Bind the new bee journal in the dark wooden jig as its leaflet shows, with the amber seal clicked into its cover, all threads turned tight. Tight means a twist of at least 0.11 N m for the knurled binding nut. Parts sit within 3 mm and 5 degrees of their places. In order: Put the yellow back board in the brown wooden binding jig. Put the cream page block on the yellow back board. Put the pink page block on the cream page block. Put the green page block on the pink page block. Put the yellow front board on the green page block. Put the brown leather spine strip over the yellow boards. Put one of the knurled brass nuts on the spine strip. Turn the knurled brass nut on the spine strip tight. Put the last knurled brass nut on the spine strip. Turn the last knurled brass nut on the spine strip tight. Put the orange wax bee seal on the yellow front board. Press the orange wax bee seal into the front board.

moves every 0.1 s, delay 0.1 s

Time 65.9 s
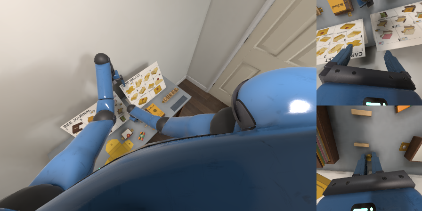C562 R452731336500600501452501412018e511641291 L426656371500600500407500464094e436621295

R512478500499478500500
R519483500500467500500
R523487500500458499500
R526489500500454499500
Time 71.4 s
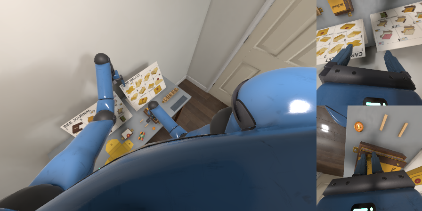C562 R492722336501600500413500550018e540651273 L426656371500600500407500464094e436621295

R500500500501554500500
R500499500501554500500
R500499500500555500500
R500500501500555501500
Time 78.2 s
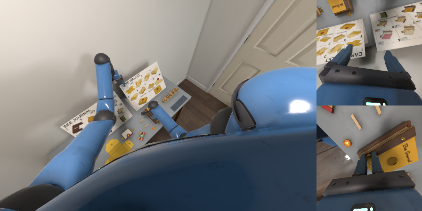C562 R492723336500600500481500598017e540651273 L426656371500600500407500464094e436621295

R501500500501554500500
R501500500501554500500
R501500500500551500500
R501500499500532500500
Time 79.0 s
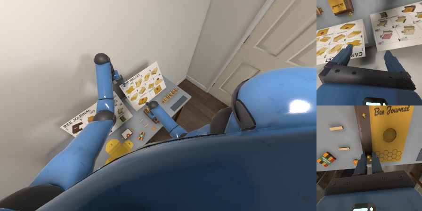C562 R492723336500600500565500576017e540651273 L426656371500600500407500464094e436621295

R500499500500500500500
hold
R501500500500500500510
R500500500500501500509
R500500500500498500500
R500499500500478500500
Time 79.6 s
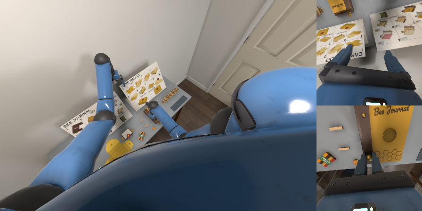C562 R492723336500600500566500575021e540651273 L426656371500600500407500464094e436621295

R500499500500457500500
R500500500500447500500
R500500499500446500500
R500499499500446500500
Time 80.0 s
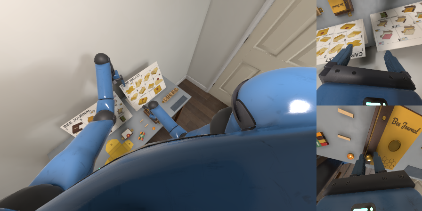C562 R492723336500600500507500600026e540651273 L426656371500600500407500464094e436621295

R500499500500445500500
R501500500499445500500
R501500500499446500500
R500499500500446500500
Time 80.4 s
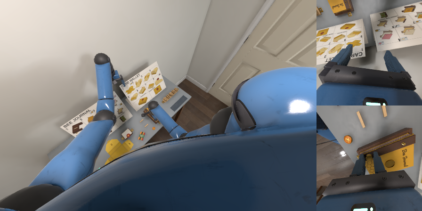C562 R492723336500600500431500572026e540651273 L426656371500600500407500464094e436621295

R500499500500446500500
R500500500500445500500
R500500500500445500500
R500500499500446500500
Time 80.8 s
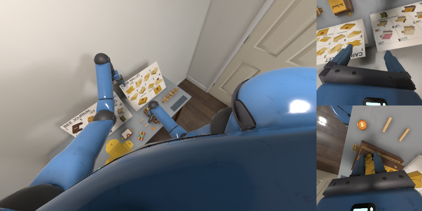C562 R492722336500600500400500497026e540651273 L426656371500600500407500464094e436621295

R500500499500446500500
R500499500500446499500
R500499500500446499500
R500500500500446500500
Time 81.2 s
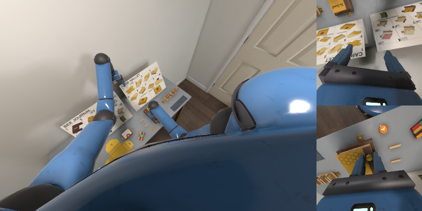C562 R492722336500600500427501431026e540651273 L426656371500600500407500464094e436621295

R500500500499446500500
R500500500499445500500
R500500500500445500500
R500500500500446500500
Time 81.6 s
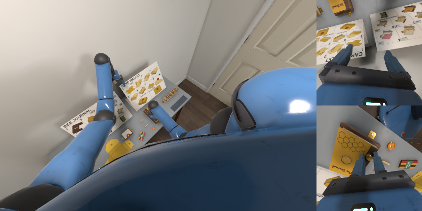C562 R492722336500600500502500400026e540651273 L426656371500600500407500464094e436621295

R500499499500446500500
R500499499500446500500
R500500500500446500500
R500500500500445500500
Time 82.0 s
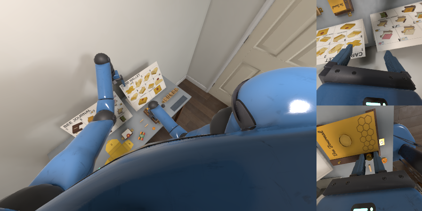C562 R492722336500600500582500443026e540651273 L426656371500600500407500464094e436621295

R500500500500445500500
R500500500500446500500
R500499500500449500473
R500499500500468500500
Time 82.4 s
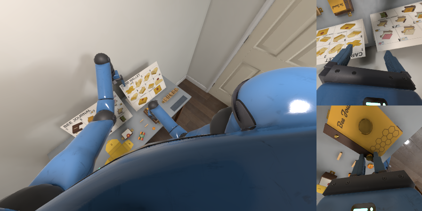C562 R492722336500600500598500522026e540651273 L426656371500600500407500464094e436621295

R501500499500492500500
R500500500500520500500
R500500500500543500500
R500500500500553500500
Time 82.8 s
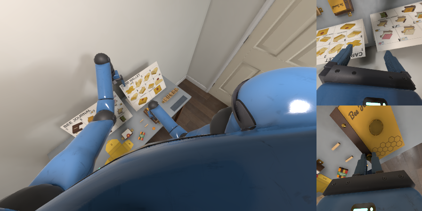C562 R492722336500600500596499527017e540651273 L426656371500600500407500464094e436621295

R500500500500555500500
R500500500500555500500
R500500500500554500500
R500500500501554500500
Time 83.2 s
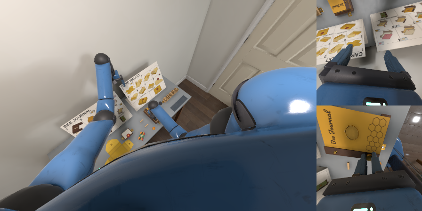C562 R492722336500600500579500439017e540651273 L426656371500600500407500464094e436621295

R500500500501554500500
R500500500500555500500
R500500500500555500500
R500500500500555500500
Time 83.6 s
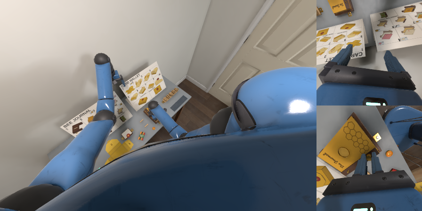C562 R492722336501600500508500400017e540651273 L426656371500600500407500464094e436621295

R500500500501554500500
R500500500501554500500
R500500500501554500500
R500500500500554500500
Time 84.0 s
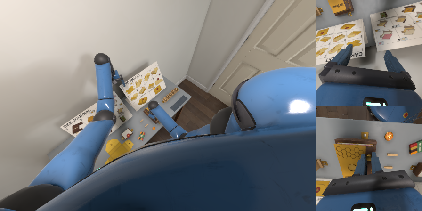C562 R492722336501600500431500427017e540651273 L426656371500600500407500464094e436621295

R500500501500555500500
R500500501501555500500
R500500500501554500500
R500500500501554500500
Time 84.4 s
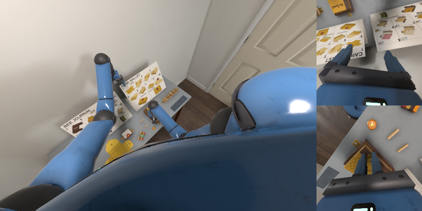C562 R492722336501600500400501492017e540651273 L426656371500600500407500464094e436621295

R500500500500554500500
R500500500500554500500
R500500500500555500500
R501500500501555500500
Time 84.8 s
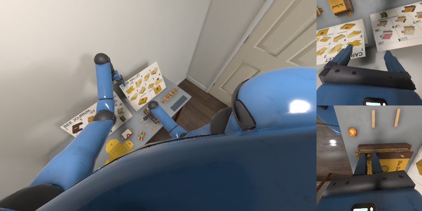C562 R492722336501600500434500575017e540651273 L426656371500600500407500464094e436621295

R501500500501555500500
R501500500500554500500
R501500500500554500500
R501500500501554500500
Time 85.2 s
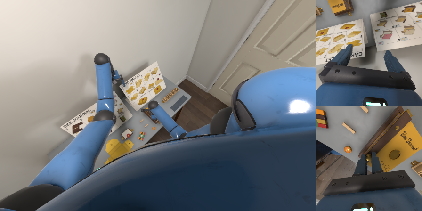C562 R492723336500600500502500600017e540651273 L426656371500600500407500464094e436621295

R501500500501551500500
R501500500500531500500
R500500500500510500500
hold
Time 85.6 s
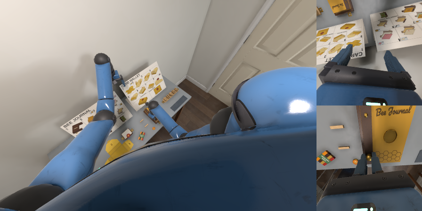C562 R492723336500600500565500576017e540651273 L426656371500600500407500464094e436621295

hold
R501500499500501500510
R501500499500498500500
R500500500500478499500
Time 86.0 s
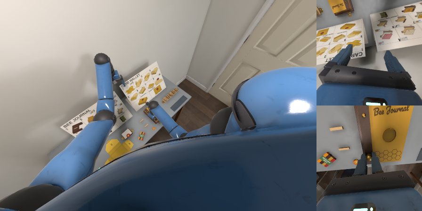C562 R492723336500600500565500576022e540651273 L426656371500600500407500464094e436621295

R500500500500457499500
R500499500500448500500
R500499500500446500500
R500500500500445500500
